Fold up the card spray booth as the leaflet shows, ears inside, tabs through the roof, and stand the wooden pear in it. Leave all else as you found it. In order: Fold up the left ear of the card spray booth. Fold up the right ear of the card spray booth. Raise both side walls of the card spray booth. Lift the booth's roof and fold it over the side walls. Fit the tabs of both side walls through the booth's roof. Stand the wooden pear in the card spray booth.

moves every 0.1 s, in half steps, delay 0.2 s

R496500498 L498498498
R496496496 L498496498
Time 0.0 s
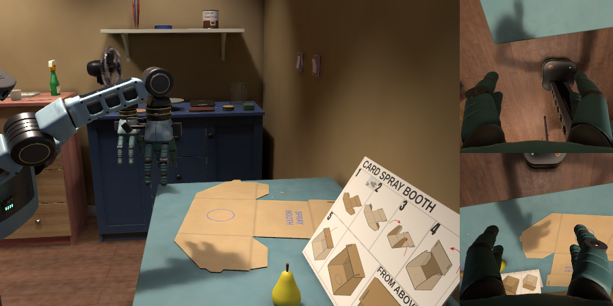C516 R456579485500600500505500600112t519434631i519566631m481566631r481434631e388552462 L413599584500600500495500400112t519566631i519434631m481434631r481566631e358566633

R496488496e502492502 L498486498e502488500
R496476496e502476500 L498474498e502474500
R496460498e502460498 L498460498e502458500
R496448496e502452504 L496446498e502446500
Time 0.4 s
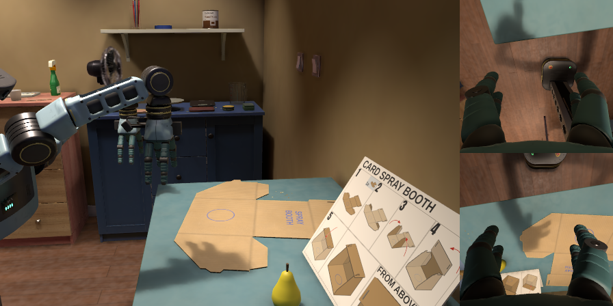C516 R456578485500600500505500600112t519434631i519566631m481566631r481434631e389551462 L413597585500600500495500400112t519566631i519434631m481434631r481566631e358564633

R496436498e505456516 L496434498e502440498
R496432498e508460523 L498430498e502436496
R496436498e507458517 L498434498e502438498
R496440498e505454510 L498440498e502440498
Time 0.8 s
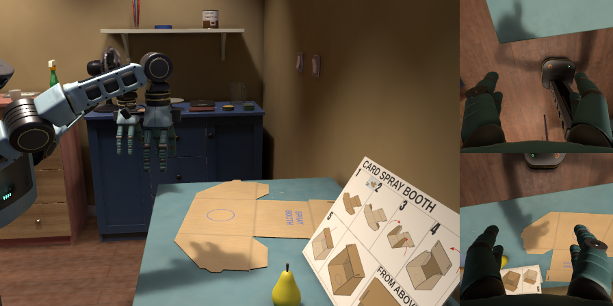C516 R456568485500600500505500600112t519434631i519566631m481566631r481434631e389543463 L413587585500600500495500400112t519566631i519434631m481434631r481566631e358555633

R496444496e502448502 L498442496e502442500
R496444496e502448504 L498442496e502444498
R496444496e502450504 L498442496e502444498
R496442498e502450506 L498442498e502444500
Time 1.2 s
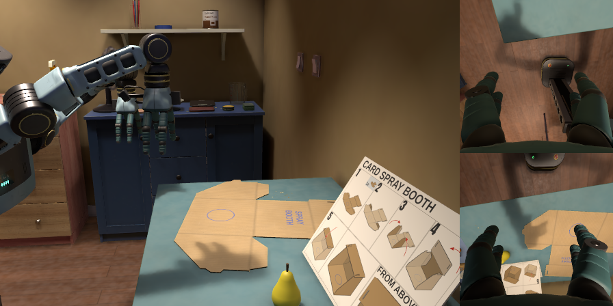C516 R456558485500600500505500600112t519434631i519566631m481566631r481434631e389535464 L413578584500600500495500400112t519566631i519434631m481434631r481566631e358545632

R496444498e502444500 L498444498e502442500
R496444498e500442500 L498442498e502442500
R496442496e500442500 L498442498e502440500
R496440496e502444502 L496438498e502440498
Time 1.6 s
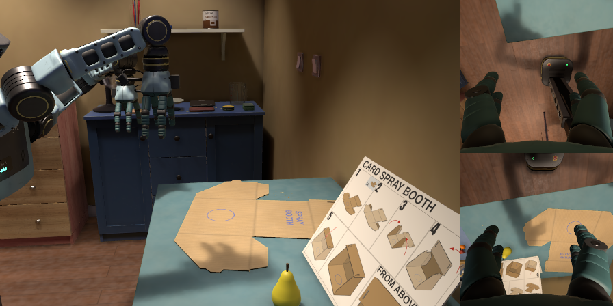C516 R456549485500600500505500600112t519434631i519566631m481566631r481434631e389525464 L413568585500600500495500400112t519566631i519434631m481434631r481566631e358536633

R494440496e502444502 L496438498e500438498
R494444496e500444500 L496442498e502442498
R494450496e499442492 L498448498e502444500
R496458496e496436480 L498458496e502450502
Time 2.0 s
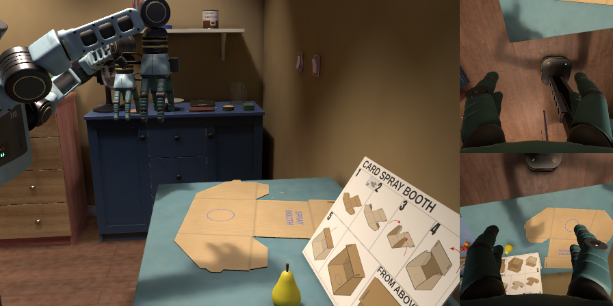C516 R456539485500600500505500600112t519434631i519566631m481566631r481434631e389516464 L413558585500600500495500400112t519566631i519434631m481434631r481566631e358526633

R496472496e497452484 L498470496e502464502
Le502480500
hold
hold
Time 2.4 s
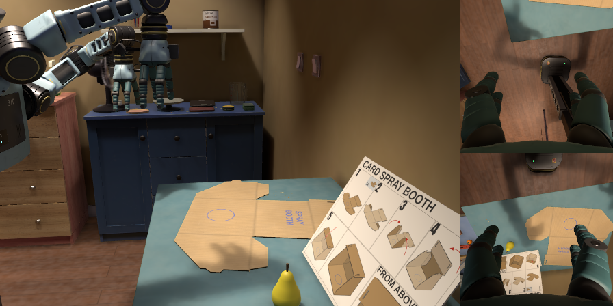C516 R456534485500600500505500600112t519434631i519566631m481566631r481434631e389507462 L413553584500600500495500400112t519566631i519434631m481434631r481566631e358520633

hold
hold
hold
B503501500
B508503499
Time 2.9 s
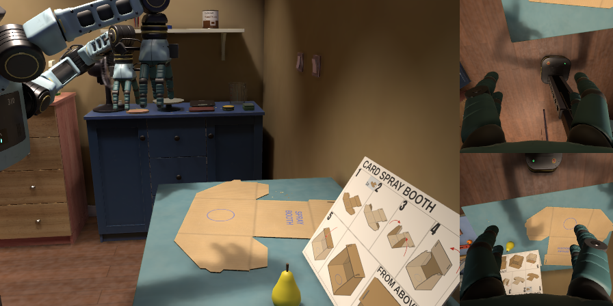C516 R456534485500600500505500600112t519434631i519566631m481566631r481434631e388507462 L413553585500600500495500400112t519566631i519434631m481434631r481566631e358520633

B516505499
B523508499
B530510499
B536512498
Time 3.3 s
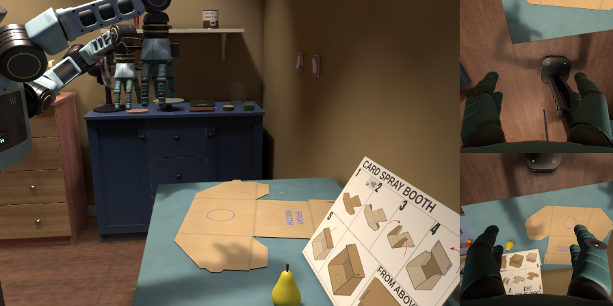C516 R460533485500600500505500600112t519434631i519566631m481566631r481434631e395507464 L417553585500600500495500400112t519566631i519434631m481434631r481566631e365520634

B542513497
B546515497
B549516497
B552517497
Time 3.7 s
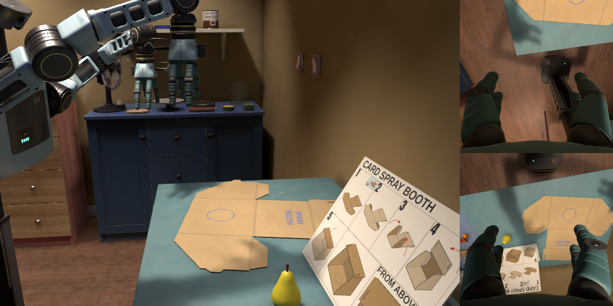C516 R477534489500600500506500600112t519434631i519566631m481566631r481434631e412507468 L435553589500600500494500400112t519566631i519434631m481434631r481566631e383520639

B555518497
B556518497
B556518496
B555518496
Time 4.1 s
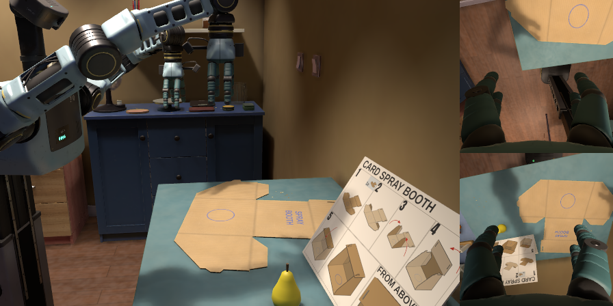C516 R500534494500600500507500600112t519434631i519566631m481566631r481434631e435507473 L459553595500600500493500400112t519566631i519434631m481434631r481566631e408520644

B553518497
B550516497
R492498499 B547515497
B542514498
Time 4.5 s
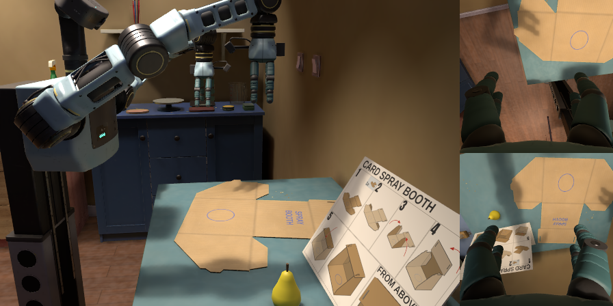C516 R524534498499600500508500600112t519434631i519566631m481566631r481434631e458507478 L484553599500600500492500400112t519566631i519434631m481434631r481566631e432520650

B537512498
B531510498
B525508498
B517506499
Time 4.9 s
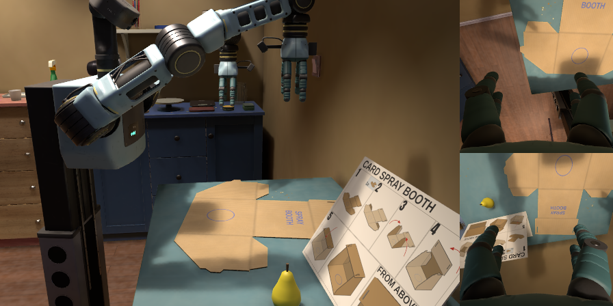C516 R542534502499600500509500600112t519434631i519566631m481566631r481434631e474507482 L502553603500600500491500400112t519566631i519434631m481434631r481566631e450520654

B510504500
hold
L494498498
hold
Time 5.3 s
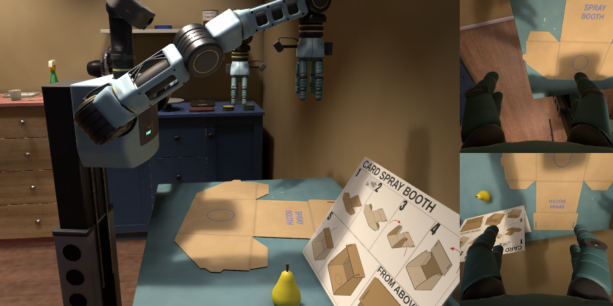C516 R549534503499600500509500600112t519434631i519566631m481566631r481434631e479506483 L509553604500600500491500400112t519566631i519434631m481434631r481566631e455520655

hold
hold
hold
hold
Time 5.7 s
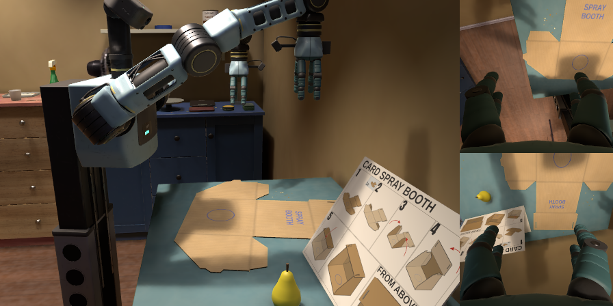C516 R548533503500600500509500600112t519434631i519566631m481566631r481434631e480507483 L508553604500600500491500400112t519566631i519434631m481434631r481566631e455520655

hold
hold
hold
hold
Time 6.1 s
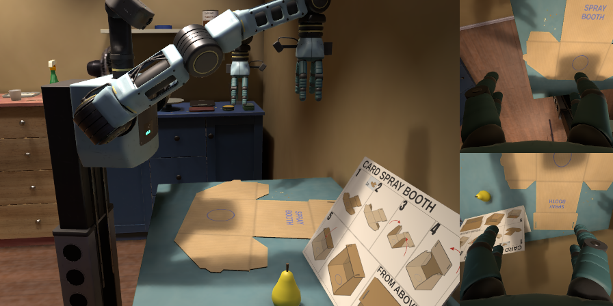C516 R548534503500600500509500600112t519434631i519566631m481566631r481434631e480507483 L509553605500600500491500400112t519566631i519434631m481434631r481566631e455520655

hold
hold
hold
hold
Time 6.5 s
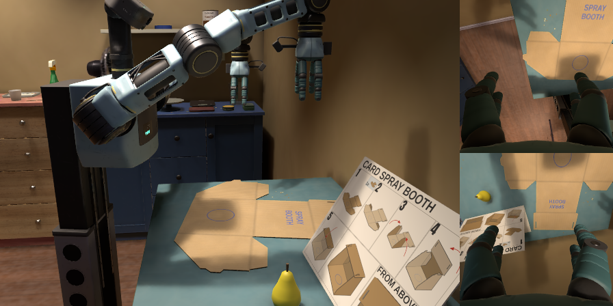C516 R548534503500600500509500600112t519434631i519566631m481566631r481434631e480507483 L509553605500600500491500400112t519566631i519434631m481434631r481566631e455520655

hold
hold
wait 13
R490510501510498495500 L498498498500454500500t500492500i500508500m500508500r500492500e510512501
R485520507519496492500e476464420 L498498498500408500500t500488500i500512500m500512500r500488500
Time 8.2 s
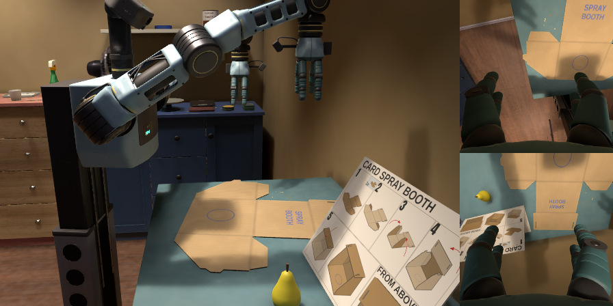C516 R548534503500600500509500600112t519434631i519566631m481566631r481434631e480507483 L509553605500600500491500400112t519566631i519434631m481434631r481566631e455520655

R479528512527494488500e468462398 L496498496500372500500t500489500i500512500m500512500r500488500
R475532516529492488500e470476402 L496498494500360500500t500489500i500511500m500511500r500489500
R471534518531492488500 L496498496500358500500t500489500i500511500m500511500r500489500e504502500
R472536522531492488500 L498498498500356500500t500489495i500511496m500511496r500489496
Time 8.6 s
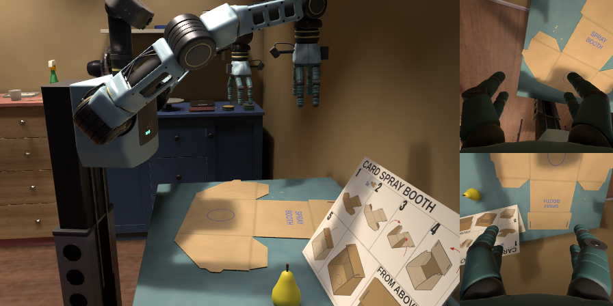C516 R546538505505599511506488599112t519434631i519566631m481566631r481434631e475501469 L509553604500600500548500413090t519553631i519447631m481447631r481553631e456521655

R470540524531492490500 L498500500500356500500t500489488i500511491m500511491r500489491
R470544524531492490500 L498500500502356500500t500484482i500515484m500515484r500485484
R468546527531494490500 L498500498502356500500t500490494i500510496m500510496r500490496
R468548527531494490500 L498498496500356502500t500490498i500519494m500519494r500481494
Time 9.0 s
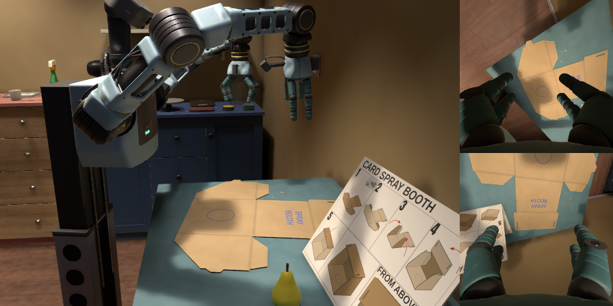C516 R542544510510595528500472596112t519434631i519566631m481566631r481434631e470500456 L509553605500600499597500476059t519536620i519461624m481461624r481539624e456522655

R466550527531494492500 L496498496500354500500t500497496i500504494m500504494r500496494
R464552529531492492500 L496498498500354500500i500500494m500500494r500500494
R464554531531492492500 L498498498500354500500i500497494m500497494r500503494
R462556533531494490500 L498500498500356500500t500495498i500506497m500506497r500494497
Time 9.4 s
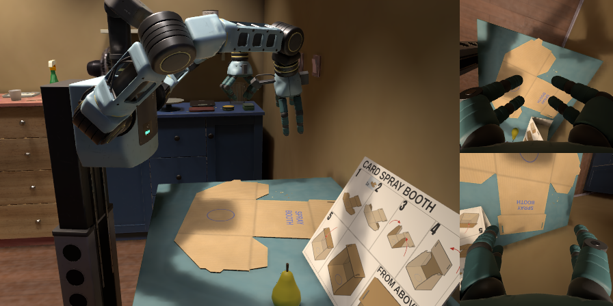C516 R537553515514588545495455589112t519434631i519566631m481566631r481434631e467504445 L509553604500600500584500555040t519528614i519472617m481472617r481528617e456521655

R461558535531494490500 L498500498500356500500t500488493i500519491m500519491r500481491e506502498
R462556533529494492500 L498500498500364502500t500501500i500500499m500500499r500500499
R472540524522496494500 L498498500500400500500i500494500m500494500r500506500
L498498500r500510502
